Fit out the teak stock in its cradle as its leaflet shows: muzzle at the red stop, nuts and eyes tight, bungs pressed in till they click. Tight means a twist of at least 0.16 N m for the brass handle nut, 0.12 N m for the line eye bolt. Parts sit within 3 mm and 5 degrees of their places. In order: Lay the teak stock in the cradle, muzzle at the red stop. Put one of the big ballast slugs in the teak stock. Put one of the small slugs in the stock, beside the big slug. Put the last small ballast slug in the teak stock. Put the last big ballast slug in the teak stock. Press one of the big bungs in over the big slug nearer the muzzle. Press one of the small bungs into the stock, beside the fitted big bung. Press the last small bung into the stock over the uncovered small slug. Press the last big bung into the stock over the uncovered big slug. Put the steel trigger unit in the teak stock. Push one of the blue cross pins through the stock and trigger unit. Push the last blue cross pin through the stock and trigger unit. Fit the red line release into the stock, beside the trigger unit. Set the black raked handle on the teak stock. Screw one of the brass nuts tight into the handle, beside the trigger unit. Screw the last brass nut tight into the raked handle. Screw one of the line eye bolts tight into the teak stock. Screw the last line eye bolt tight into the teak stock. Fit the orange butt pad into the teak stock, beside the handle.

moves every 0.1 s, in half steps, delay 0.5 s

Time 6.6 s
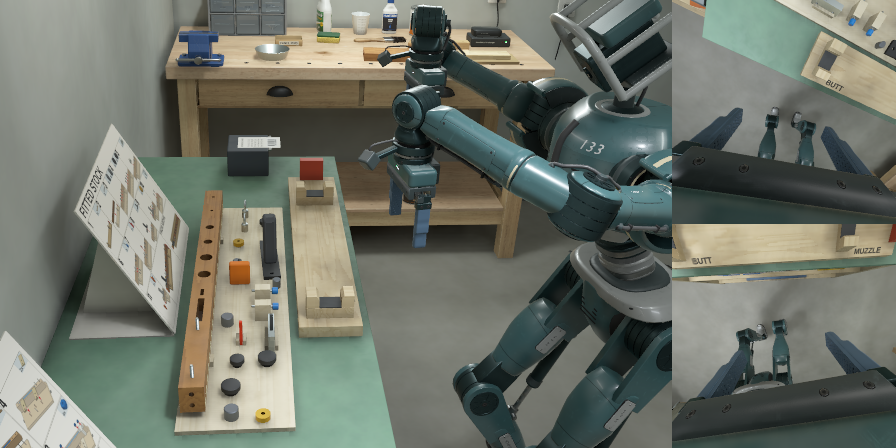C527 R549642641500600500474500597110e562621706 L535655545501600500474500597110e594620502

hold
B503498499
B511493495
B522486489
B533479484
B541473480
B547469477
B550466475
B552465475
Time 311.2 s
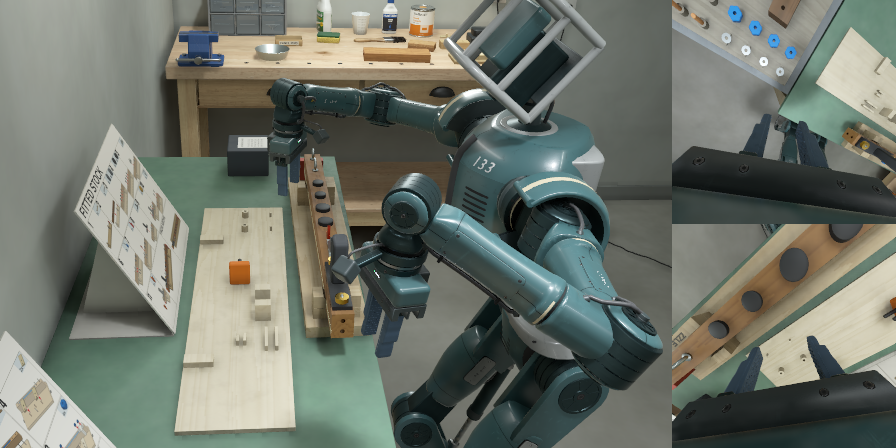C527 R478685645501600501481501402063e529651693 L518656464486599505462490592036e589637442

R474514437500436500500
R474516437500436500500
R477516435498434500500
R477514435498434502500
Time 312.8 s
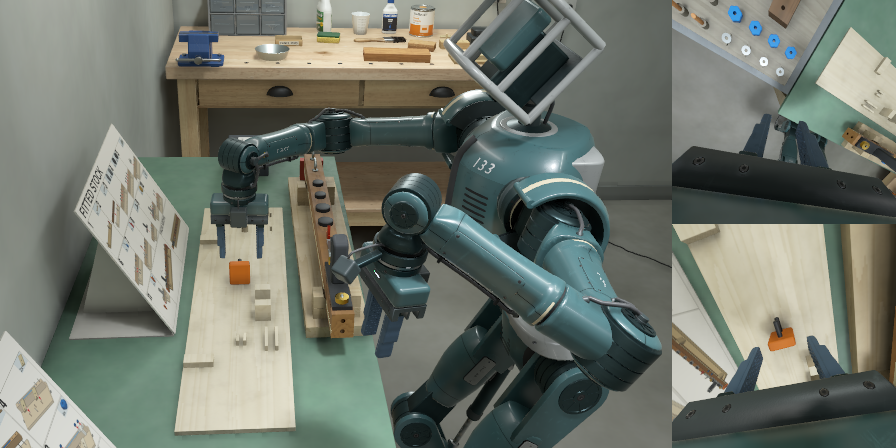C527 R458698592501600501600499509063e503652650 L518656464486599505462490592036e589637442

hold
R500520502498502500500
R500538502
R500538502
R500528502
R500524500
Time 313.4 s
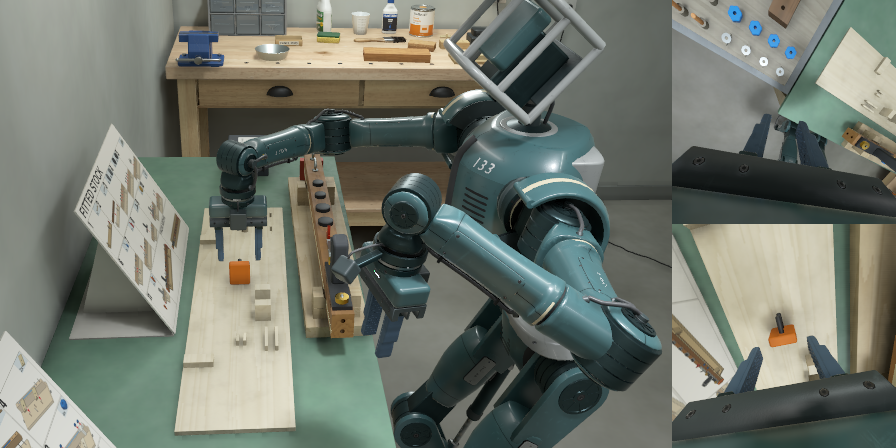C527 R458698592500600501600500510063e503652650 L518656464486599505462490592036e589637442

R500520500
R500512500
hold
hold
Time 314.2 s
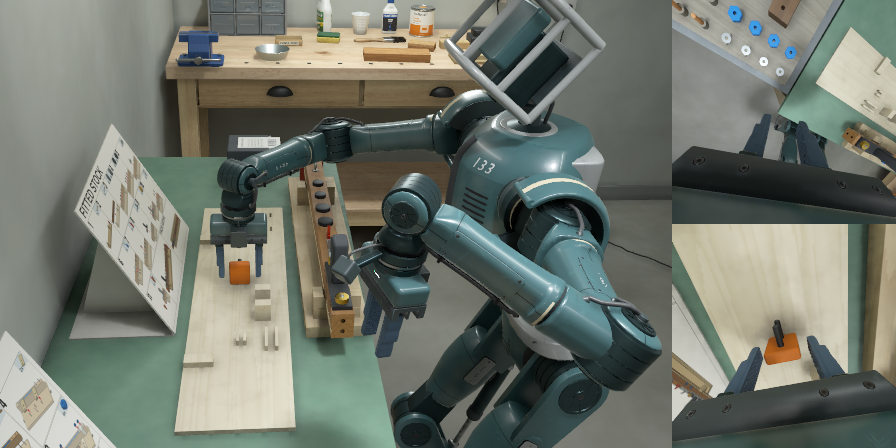C527 R458708592500600500600500509063e504656651 L518656464486599505462490592036e589637442

R500500500500500500460
R500500500500500500490
R500500500500500500490
R500500500500500500490
hold
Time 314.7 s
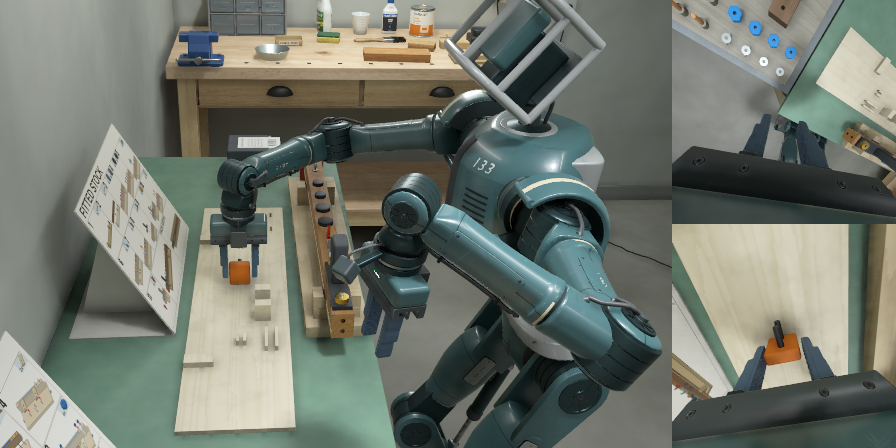C527 R458708592500600500600500509042e504656651 L518656464486599505462490592036e589637442

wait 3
R500486500
R502470498
R512456485
R523448468
R535440449
R545438438
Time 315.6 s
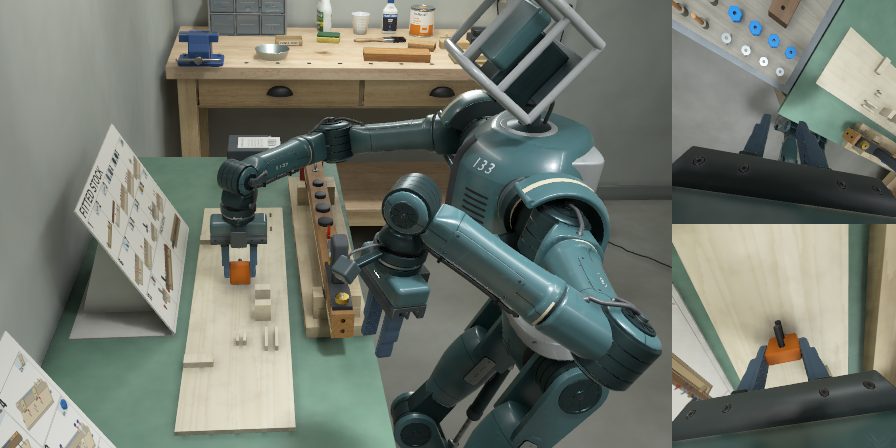C527 R458707592500600500600500509041e504656651 L518656464486599505462490592036e589637442

R551440433
R551442431e492460459
R554446429e493450455
R554450427e497444451
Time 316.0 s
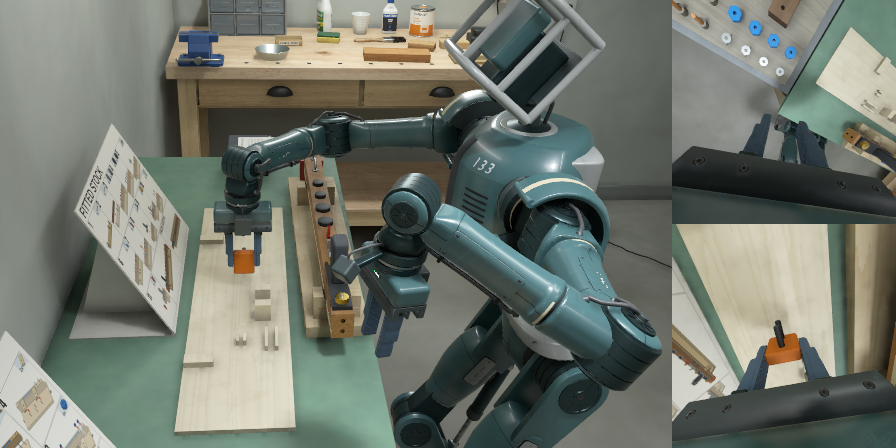C527 R462696586500600500600500509041e503651648 L518656464486599505462490592036e589637442

R554454427e499454448
R554456425e504462444
R556462423e508456441
R558466422e511460433
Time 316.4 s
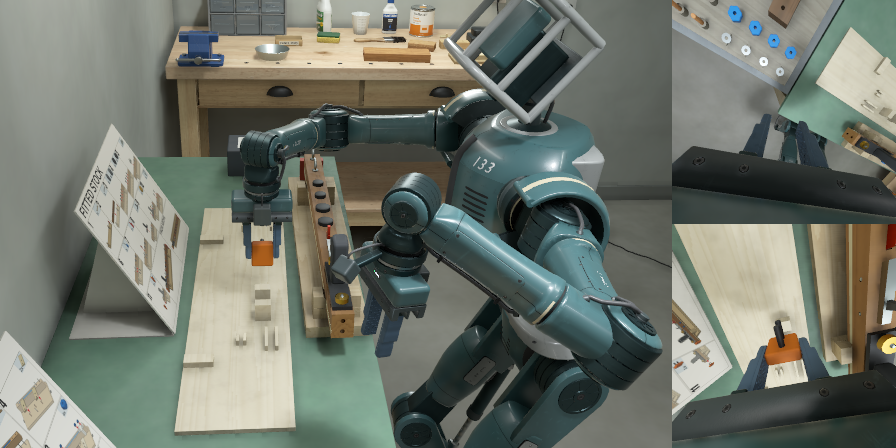C527 R474683571500600500600500509041e501643639 L518656464487599505462490592036e589637442

R561472420e515472433
R561484420
R559498420
R559512420
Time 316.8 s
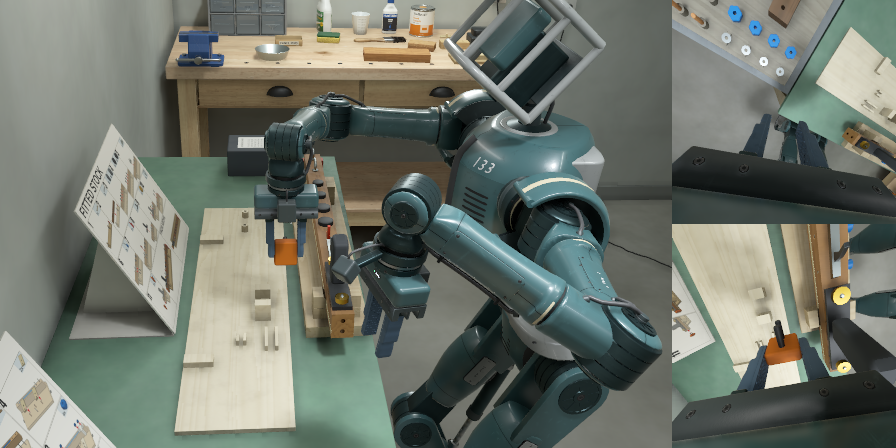C527 R486674554500600500600500509041e501633626 L518656464487599505462490592036e589637442

R554538427
R547560439
R535578453
R523588468
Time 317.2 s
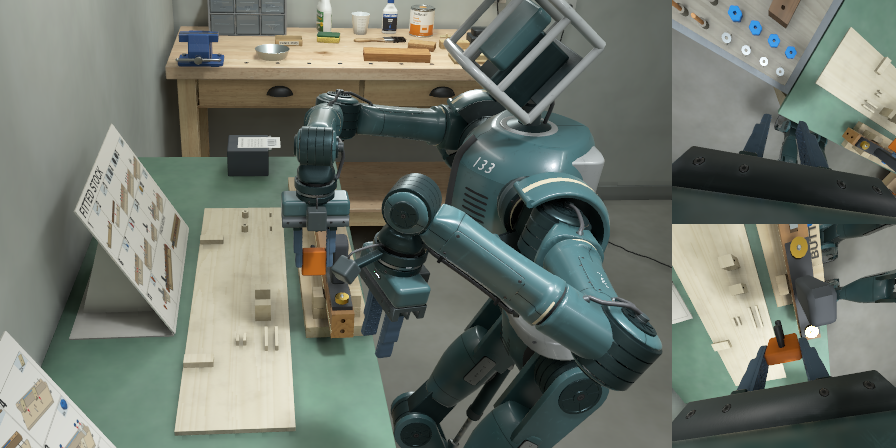C527 R499670536500600500600500509041e505628609 L518656464487599505462490592036e589637442

R512584483
R505570494
R501540506
R499512514
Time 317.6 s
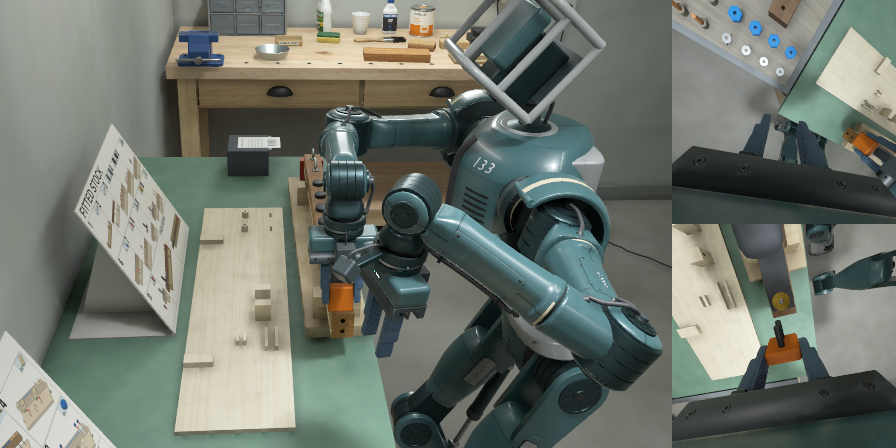C527 R509682522500600500600500509041e510634597 L518656464486599505462490592036e589637442

hold
R500498504
hold
hold
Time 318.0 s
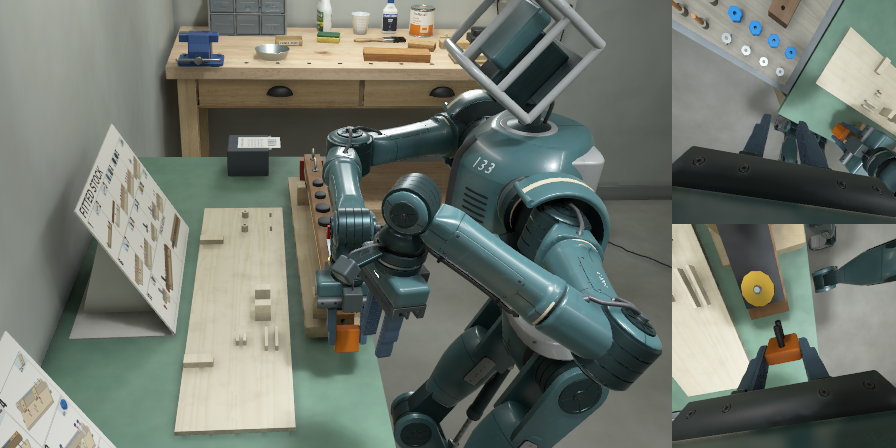C527 R511697521500600500600500509041e510641596 L518656464486599505462490592036e589637442

hold
hold
hold
R498502504498498500500
R495504506
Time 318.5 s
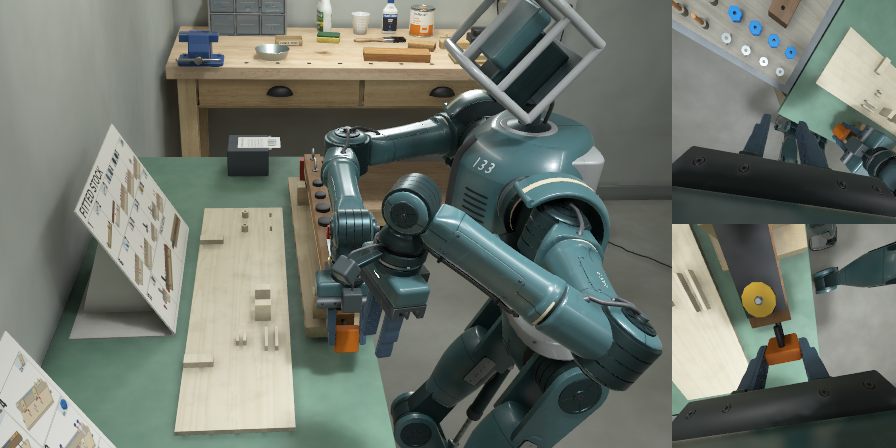C527 R511696522500600500600500509041e510641597 L518656464486599505462490592036e589637442

R495502506
R497500506
R499500508
R499500508
R499500506
hold
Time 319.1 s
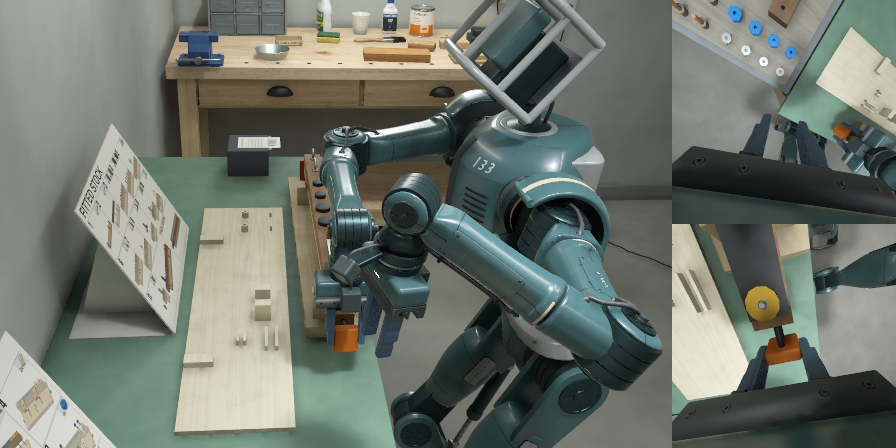C527 R510697523500600499599500510041e509641598 L518656464486599505462490592036e589637442

hold
hold
R499500508
R500500518
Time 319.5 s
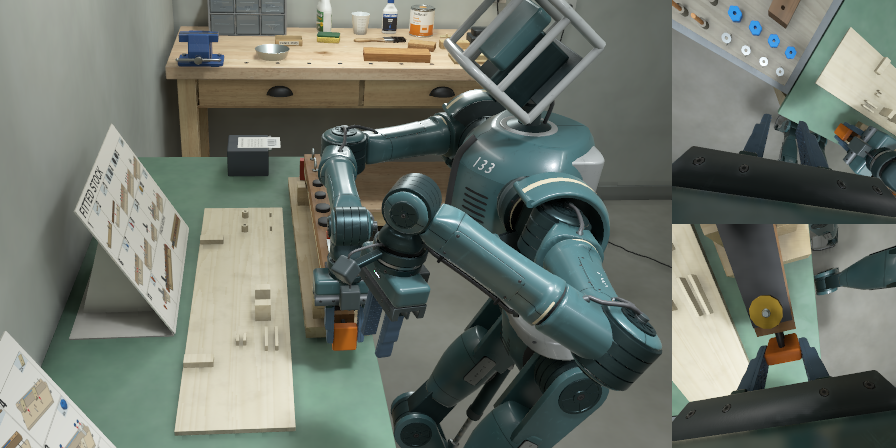C527 R510697524500600499599500510041e508641600 L518656464486599505462490592036e589637442

R498500524
R498500522
R498500516
R499500510
R499500506
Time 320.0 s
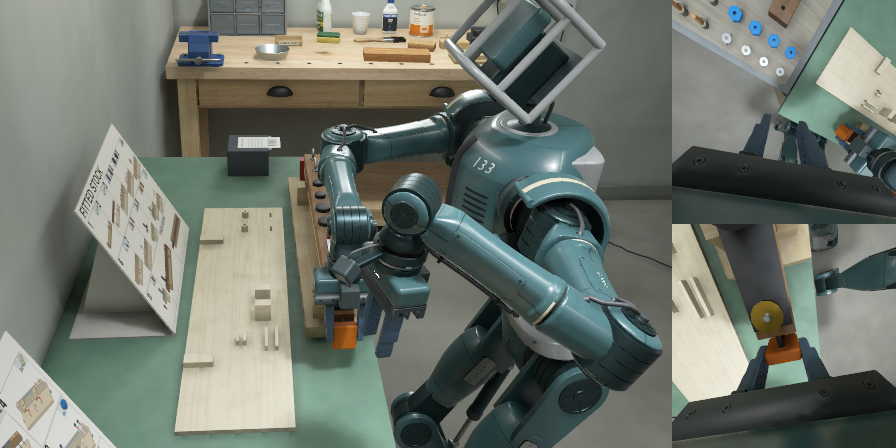C527 R510697526500600499599500510041e508641600 L518656464486599505462490592036e589637442

hold
hold
R500500502500500500514
R500500502500500500511
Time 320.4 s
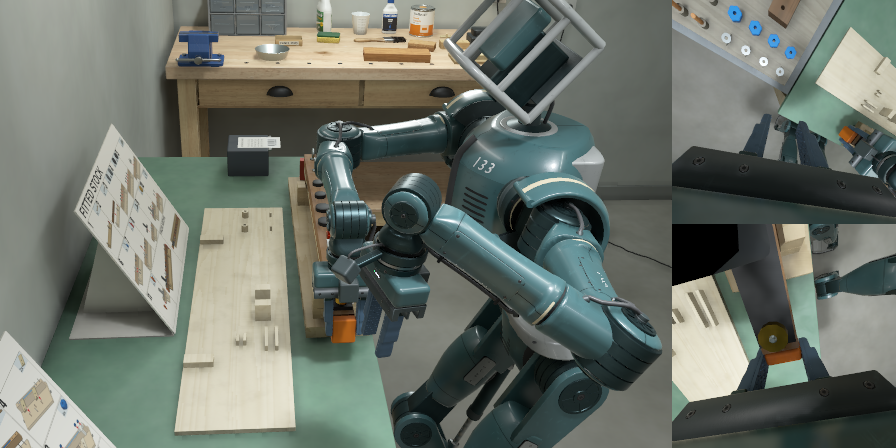C527 R509697530500600499599500510041e506641605 L518656464486599505462490592036e589637442

hold
hold
hold
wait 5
R501492494 L500500500500500500540
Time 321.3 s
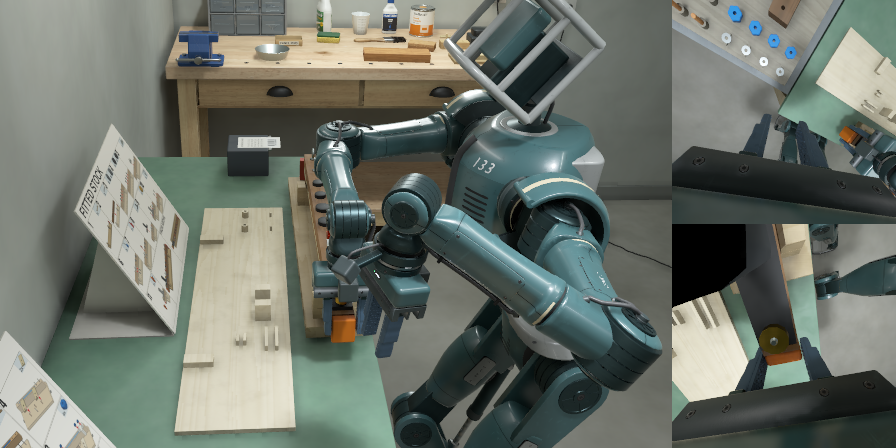C527 R509697530500600499600500510052e506641606 L518656464486599505462490592036e589637442

R501482488 L500500500500500500540
R501464490 L500500500500500500540
R500448498500500500528 L500500500500500500534
R501426508
R502412516
R503408532
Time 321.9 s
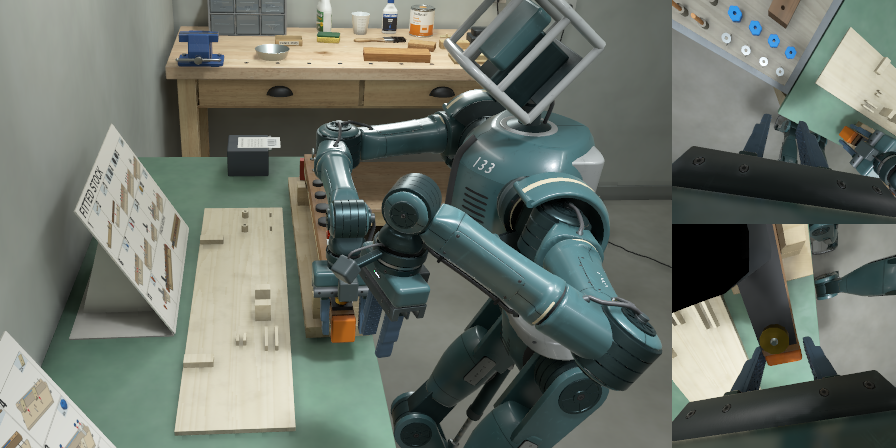C527 R509696529500600499600500510052e506640604 L518656464486599505462490592041e589637442

R503412551
R505424567e490456559
R508436579502500500500e492452574
R509450591e495456584
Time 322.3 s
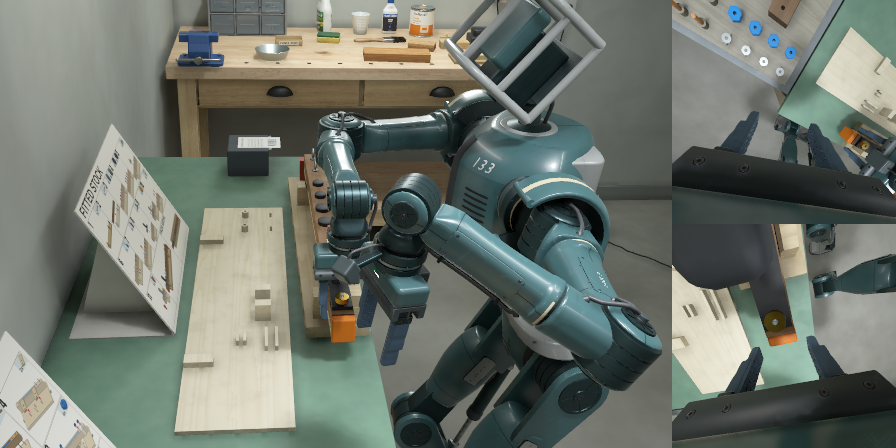C527 R510682530500600499599500510071e506632605 L518656464486599505462490592077e589637442

R508462597e502454595
R508470601e506466599
R509478604
R509486604
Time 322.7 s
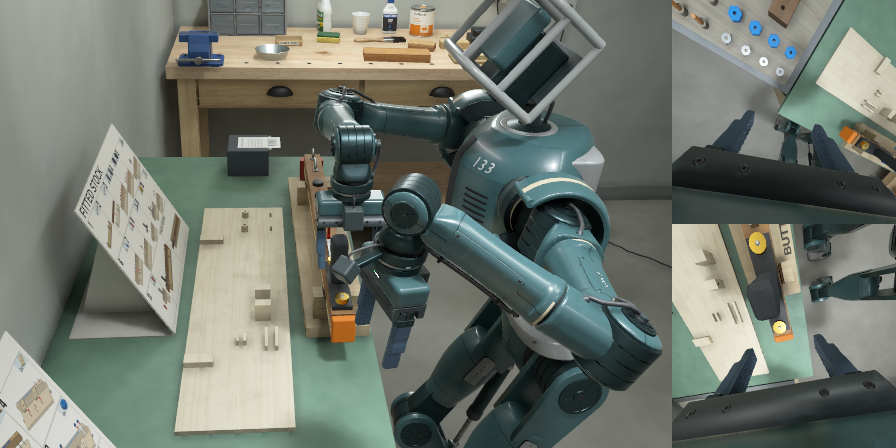C527 R511664542500600498599500510080e504622618 L518656464486599505462490592079e589637442

R509492606
R509498608502500498500e527498603
R509504606e539492607
R511508606e544506603
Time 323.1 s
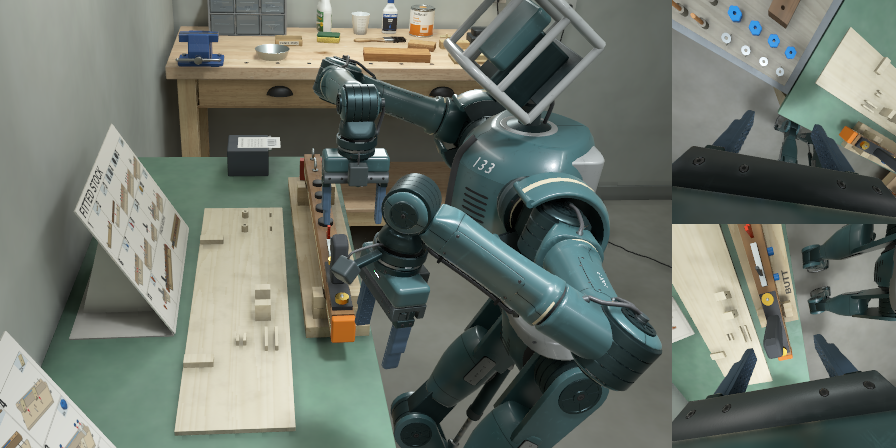C527 R512656560499600499599501510080e505616634 L518656464486599505462490592079e589637442

R509512602e546522599
R507514583
R506514561
R503510532
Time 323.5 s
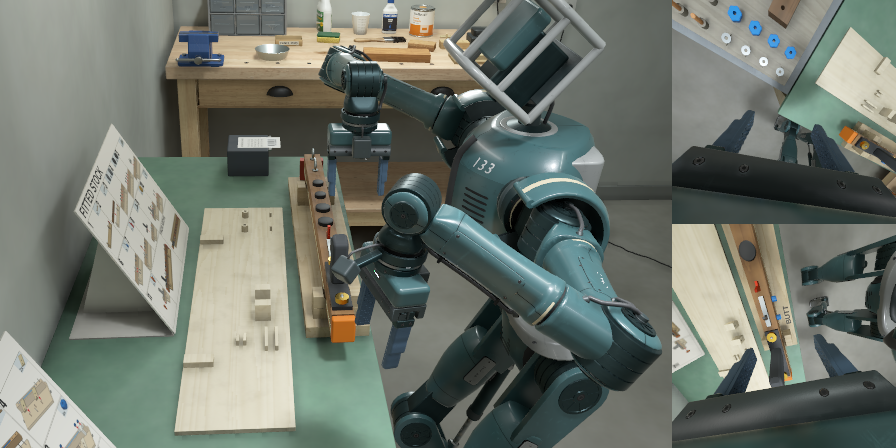C527 R515654586499600499599501510080e511616663 L518656464486599505462490592079e589637442

hold
hold
hold
hold
